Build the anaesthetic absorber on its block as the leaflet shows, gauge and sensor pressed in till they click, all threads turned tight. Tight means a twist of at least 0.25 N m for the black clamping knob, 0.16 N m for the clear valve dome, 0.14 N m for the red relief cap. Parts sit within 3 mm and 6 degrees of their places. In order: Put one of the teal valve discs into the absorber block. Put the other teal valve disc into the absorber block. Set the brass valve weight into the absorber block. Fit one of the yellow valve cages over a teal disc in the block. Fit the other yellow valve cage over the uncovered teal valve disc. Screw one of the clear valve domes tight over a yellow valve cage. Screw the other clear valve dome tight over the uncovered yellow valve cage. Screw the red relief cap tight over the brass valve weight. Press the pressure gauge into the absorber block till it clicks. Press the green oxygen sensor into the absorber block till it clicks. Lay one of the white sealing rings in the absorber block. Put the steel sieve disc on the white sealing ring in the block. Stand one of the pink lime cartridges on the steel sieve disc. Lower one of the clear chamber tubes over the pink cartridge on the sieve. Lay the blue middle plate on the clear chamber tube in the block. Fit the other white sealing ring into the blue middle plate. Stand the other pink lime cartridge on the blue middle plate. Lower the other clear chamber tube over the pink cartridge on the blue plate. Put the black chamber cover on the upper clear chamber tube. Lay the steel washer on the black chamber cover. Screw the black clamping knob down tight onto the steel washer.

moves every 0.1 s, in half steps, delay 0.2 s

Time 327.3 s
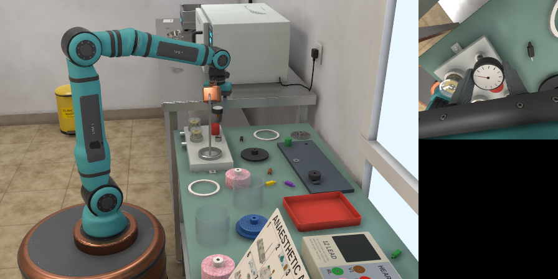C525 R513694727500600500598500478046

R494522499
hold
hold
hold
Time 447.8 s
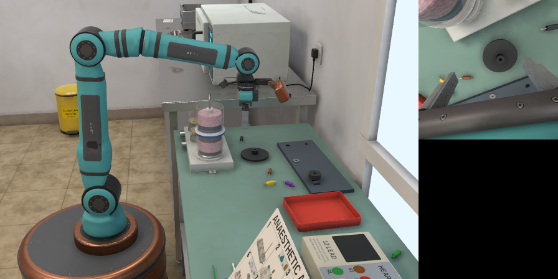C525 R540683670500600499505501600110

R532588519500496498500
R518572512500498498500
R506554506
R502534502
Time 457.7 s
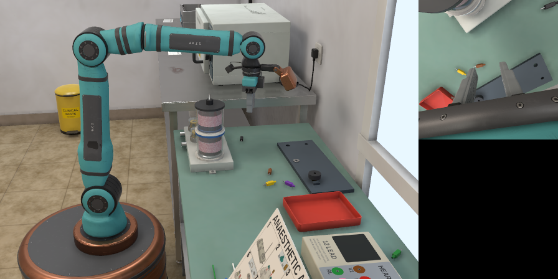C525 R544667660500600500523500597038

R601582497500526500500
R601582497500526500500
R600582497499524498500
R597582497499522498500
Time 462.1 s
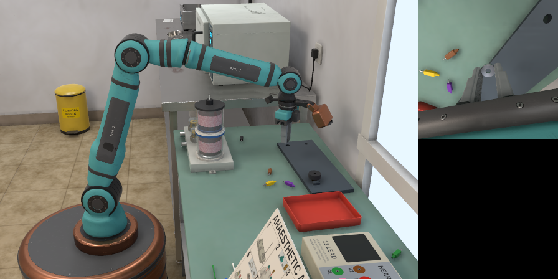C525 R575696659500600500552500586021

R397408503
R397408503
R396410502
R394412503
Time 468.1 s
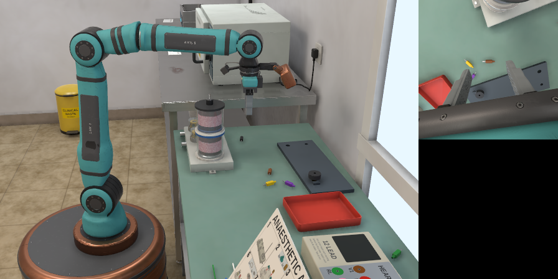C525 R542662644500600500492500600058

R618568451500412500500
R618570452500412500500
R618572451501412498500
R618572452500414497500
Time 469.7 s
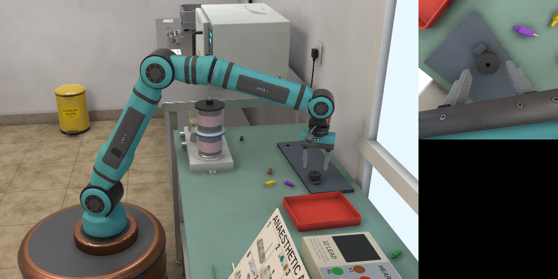C525 R596704622500600500404500528058

R498536501
R500546500
R500540500
R498524501
hold
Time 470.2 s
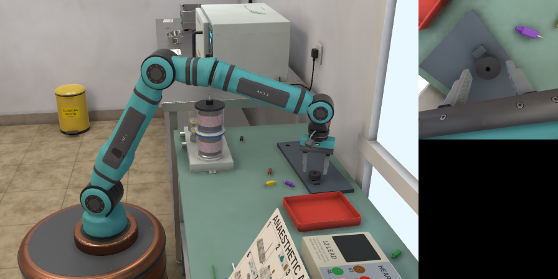C525 R597710622500600500404500528058

hold
hold
hold
R498498501499500498480
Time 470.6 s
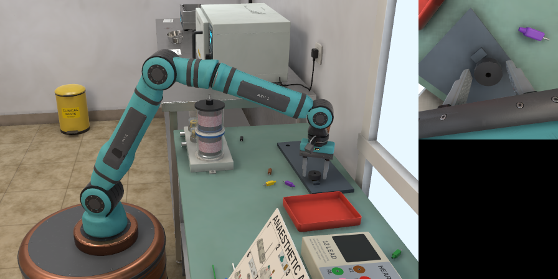C525 R597713622500600500404500528058

hold
R498496501
hold
hold
R498498501500500500495
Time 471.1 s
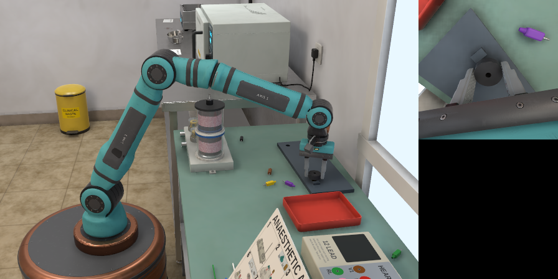C525 R597713622500600500404500528043

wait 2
R499476502
R495452504
R482420510500498500500
R461398516500494500500
R431388529500480500500
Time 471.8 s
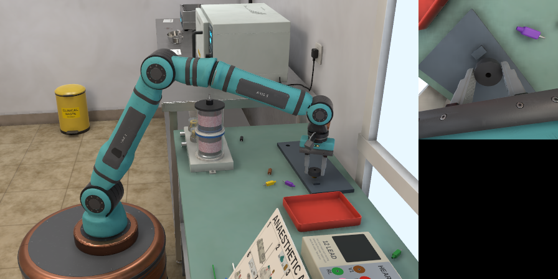C525 R596708622500600500404500528043

R406388541500466500500
R388396548500448500500
R381400552500434502500
R377404553500424502500
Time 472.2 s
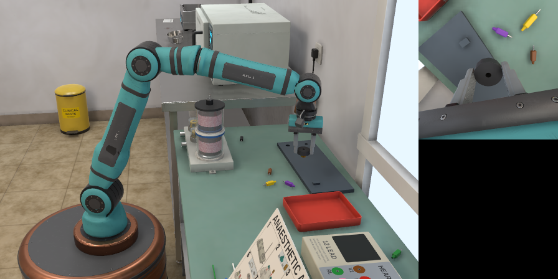C525 R586692626501600500402501518043

R378406553500422502500
R376406552500422502500
R375408552500422502500
R374410554499422502500
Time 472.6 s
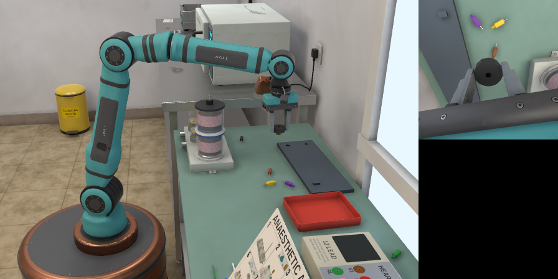C525 R565675635501600500403501475043

R373412554500420500500
R372414557500420500500
R372414554501422501500
R375418554500430503500
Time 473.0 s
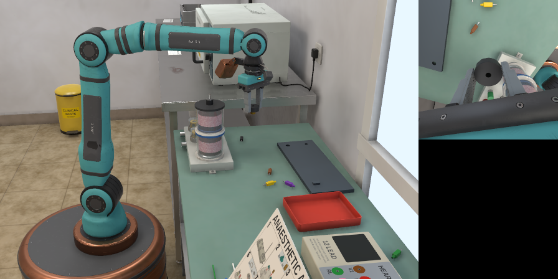C525 R541657646501600500430500428043

R382424550499442503500
R393438545498458501500
R406454539500474500500
R424484532
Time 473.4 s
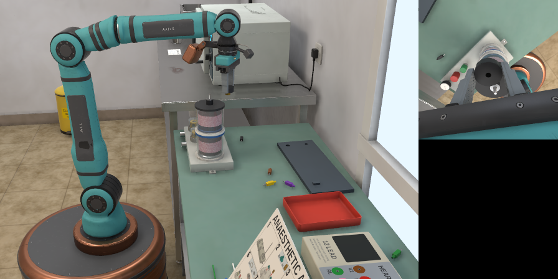C525 R519643655500600500465500406043

R443510524
R465528514501498502500
R483532507
R494522502
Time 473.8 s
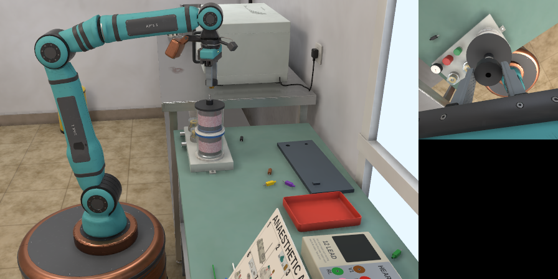C525 R506641661501600500472500404043

hold
hold
hold
R498498501
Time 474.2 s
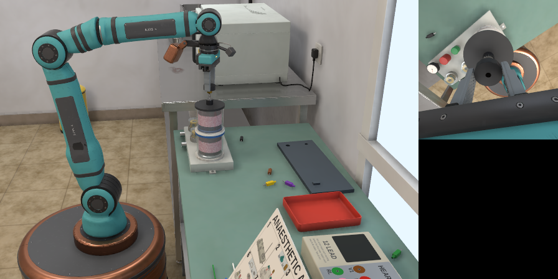C525 R505645661500600500473500404043

R498502501
R498504501
R498508501
R498508501
R498510501
R498508501
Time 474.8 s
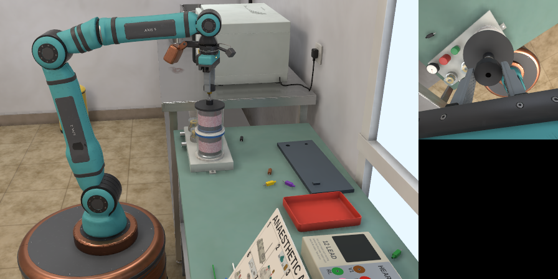C525 R505646661500600500473500404043

R498508501
R498508501
R498508499
R498508499
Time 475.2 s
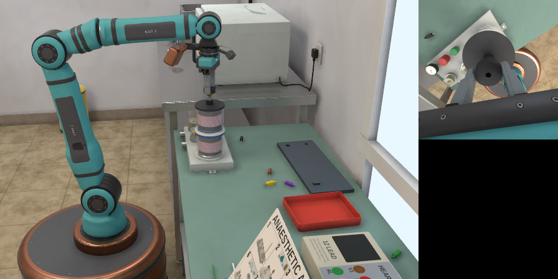C525 R505648661500600500473500404043

hold
R498502501
R498500501
hold
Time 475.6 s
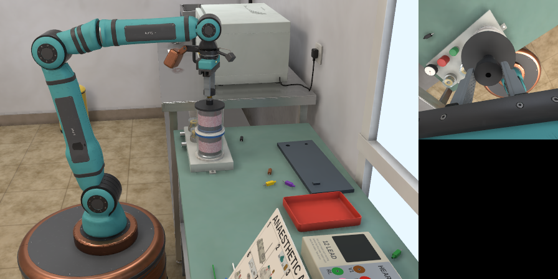C525 R505650661500600500473500404043

hold
R498500501500546500500
R498500501500592500500
R498500501500624500500
R497500499500632500500
R497500500500632500500
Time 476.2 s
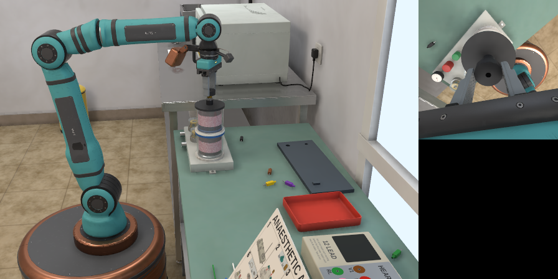C525 R505650661500600500451500413043

R497500500500632500500
R497500501500632500500
R498500501500632500500
R498500500500634500500
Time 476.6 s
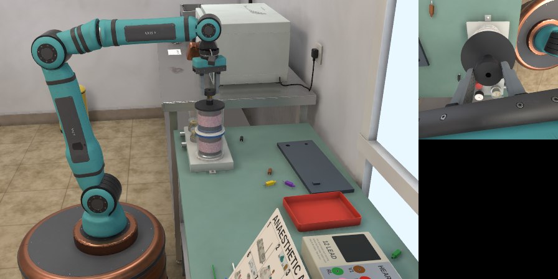C525 R505650661500600500406500466043

R498500500500634500500
R498500501500632500500
R498500501500632500500
R497500500500632500500
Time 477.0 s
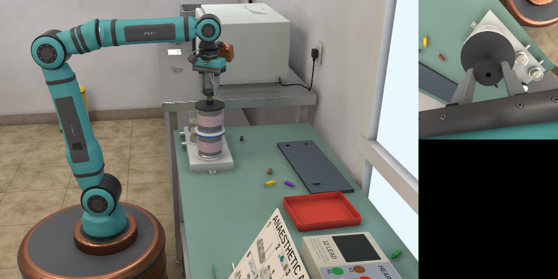C525 R505650661500600500417500555043

R497500501500634500500
R497500501500632500500
R498500502500632500500
R498500500500632500500
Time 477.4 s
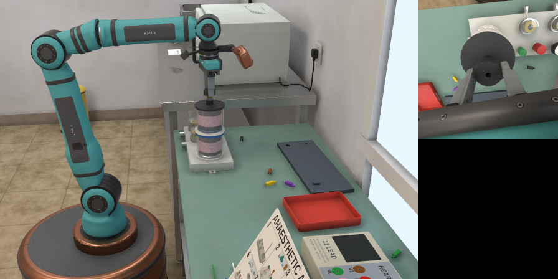C525 R505650661500600500483500599043

R498500500500634500500
R498500501500634500500
R498500501500632500500
R499500502500632500500
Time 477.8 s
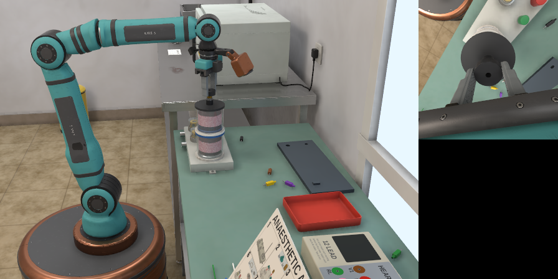C525 R505650661500600500561500579043

R497500501500632500500
R498500499500632500500
R498500500500632500500
R498500500500632500500
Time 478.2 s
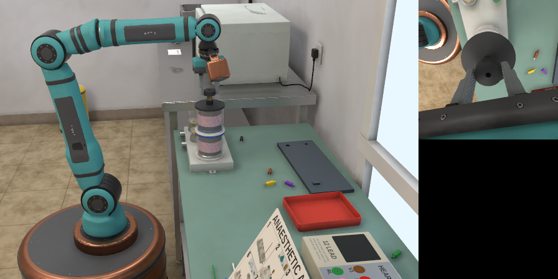C525 R505650661500600500598500519043

R498500501500634500500
R498500501500634500500
R497500500500626500500
R497500500500586500500
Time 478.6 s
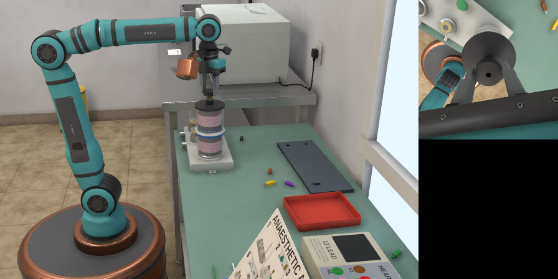C525 R505650661500600500575500433043

R497500501500542500500
hold
R498500501500502500500
hold
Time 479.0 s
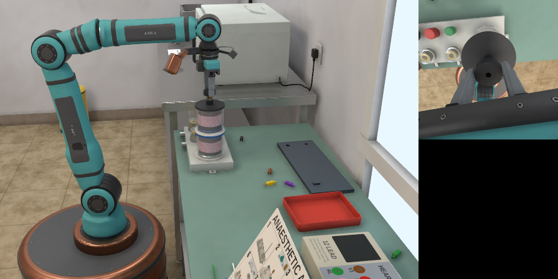C525 R505650661500600500526500403043

hold
R498498500500500500500
hold
hold
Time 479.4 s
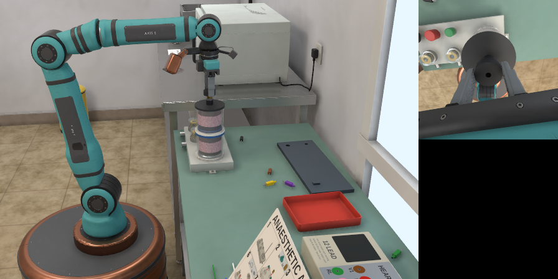C525 R505650661500600500524500403043

hold
R498498501500500500510
hold
R498500501
hold
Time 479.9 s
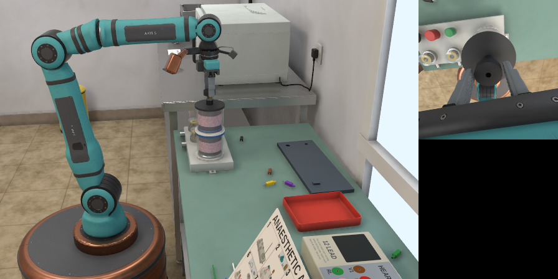C525 R505650661500600500524500403049

hold
R498498500
R498498500500496500500
R498498500500462500500
R498498500500418500500
R498498499500384500500
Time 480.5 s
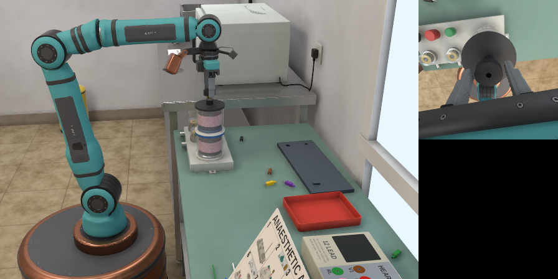C525 R505650661500600500525500403053

R497498501500370500500
R497498500500368500500
R497498500500368500500
R497498499499368498500
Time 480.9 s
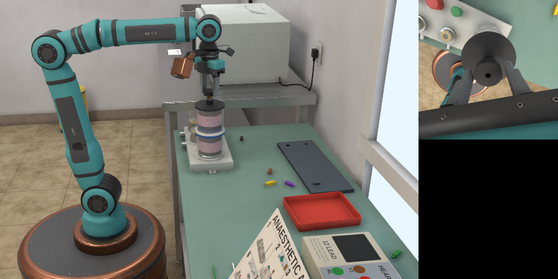C525 R505650661500600500575500434053

R497498499499366498500
R496498500500366498500
R498498500500366500500
R498498499500368500500
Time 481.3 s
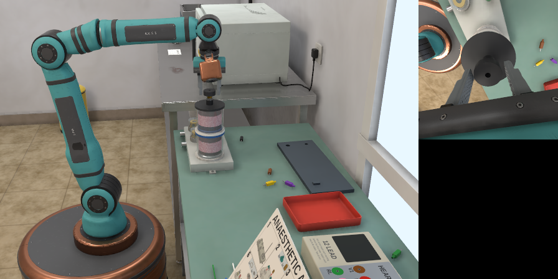C525 R505650661500600500599500510053

R498498499500368500500
R497498500501368499500
R498498501502368499500
R498498501502368499500
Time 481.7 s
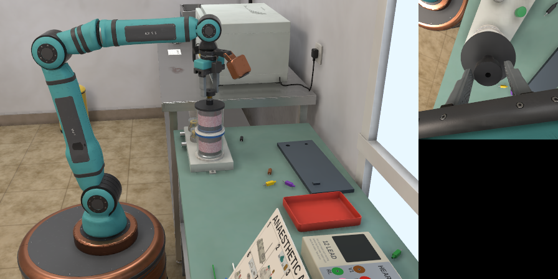C525 R505650661500600499560501580053

R498498500500368500500
R498498500500366500500
R498498500500366500500
R498498499502368501500
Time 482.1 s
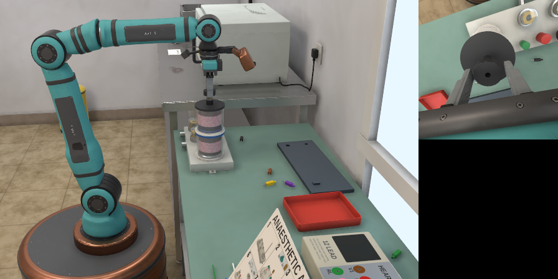C525 R505650661500600500482500598053

R497498501502368501500
R497498500500368500500
R498498501500366500500
R498498501500368500500
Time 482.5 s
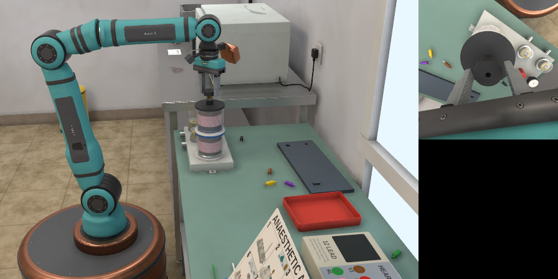C525 R505650661500600500416500554053

R498498500500370500500
R498498500500404500500
R498498499499448502500
hold
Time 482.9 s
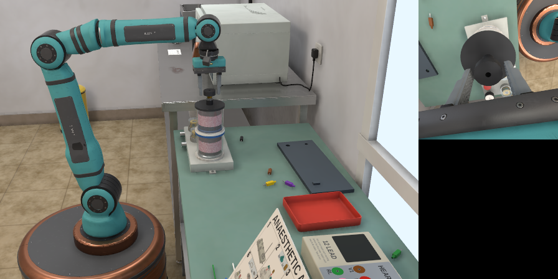C525 R505650661500600500401500484053

hold
hold
R497498501500502500485
hold
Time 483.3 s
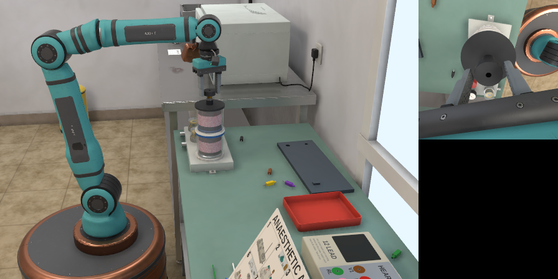C525 R505650661500600500412500453053

hold
hold
R497498501501502498500
R497498501501536498500
R498498499500582500500
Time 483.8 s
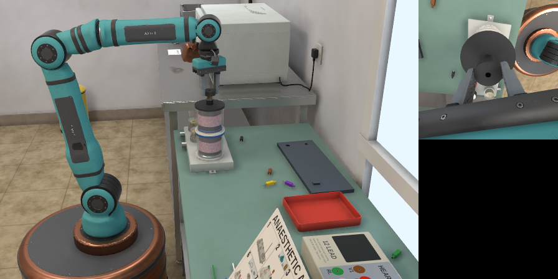C525 R505650661500600500411500454042

R498498499500616500500
R498498499501630498500
R498498500500632498500
R498498500500632498500
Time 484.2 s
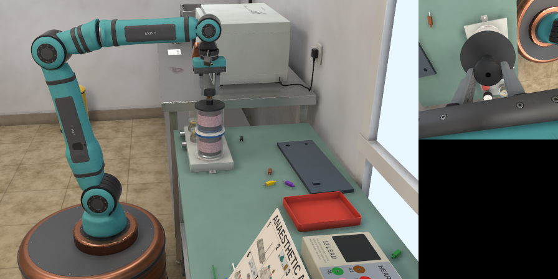C525 R505650661500600500400500492042

R497498499500632500500
R497498499500632500500
R497498500499634499500
R497498500498634499500
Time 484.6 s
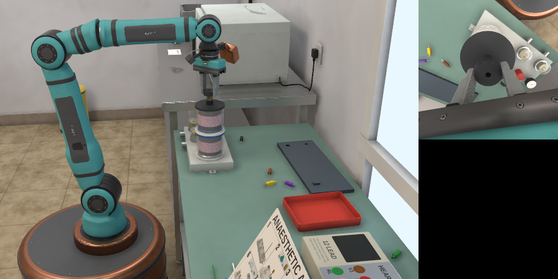C525 R505650661500600500426500567042

R496498498500634500500
R496498499500632500500
R496498500500632500500
R496498501500632500500
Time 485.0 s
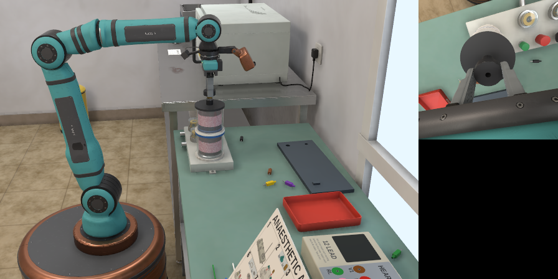C525 R505651661500600500499500600042

R496498500500634500500
R497498500500634500500
R497498500500632500500
R497498501500632500500
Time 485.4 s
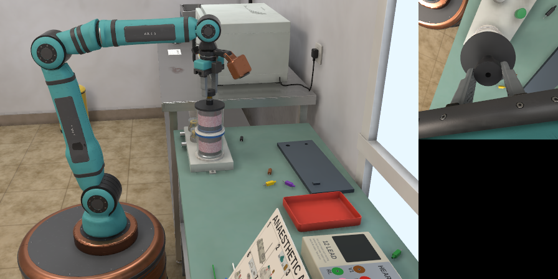C525 R505651661500600500573500569042

R496498501500632500500
R496498501500634500500
R496498500500634500500
R496498501500632500500
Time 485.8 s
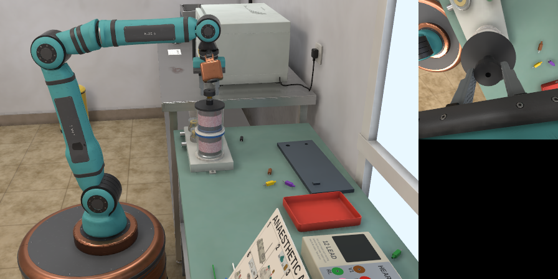C525 R505651661500600500600500493042

R496498502500632500500
R497498500500630500500
R497498500500596500500
R497498501500552500500
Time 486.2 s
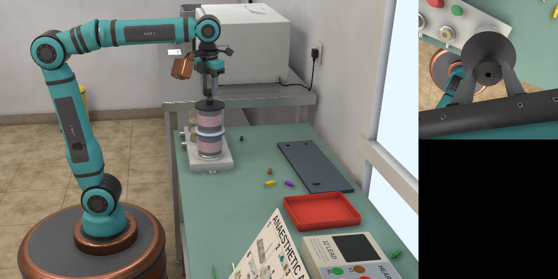C525 R505651661500600500570500429042

hold
hold
hold
R498498501500500500510
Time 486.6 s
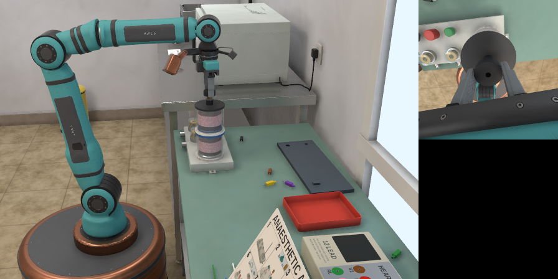C525 R505651661500600500525500403042

hold
hold
hold
hold
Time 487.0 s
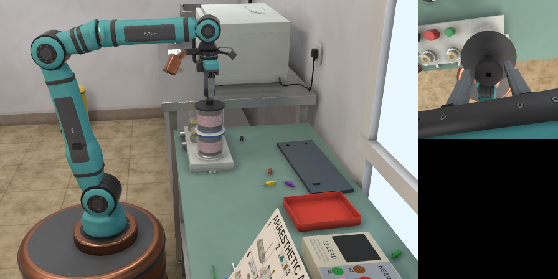C525 R505651661500600500524500403052

hold
R498498500500496500500
R498498500500462500500
R498498500500418500500
R498498499500384500500
R498498499500372500500
R497498500500368500500
